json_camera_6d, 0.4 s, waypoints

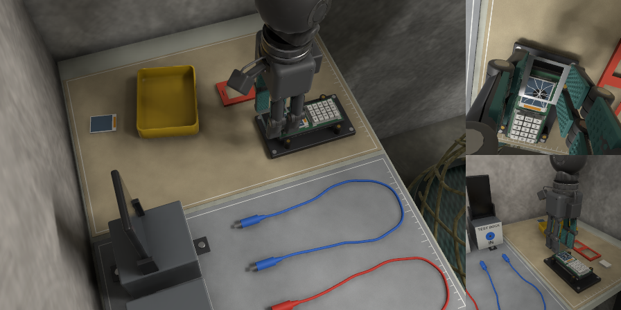R 68 -65 710, 1 50 87, -31 -82 47, 41. Base. Camera 656, -1 -49 -87
{"arm": {"position": [0.068, -0.065, 0.710], "rotation": [-0.951, 0.272, -0.148, -0.310, -0.824, 0.475], "gripper": 0.041}, "base": [0.000, 0.000, 0.000]}

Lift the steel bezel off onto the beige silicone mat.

{"arm": {"position": [0.011, -0.034, 0.730], "rotation": [-0.951, 0.271, -0.151, -0.310, -0.824, 0.475], "gripper": 0.032}, "base": [0.000, 0.000, 0.000]}
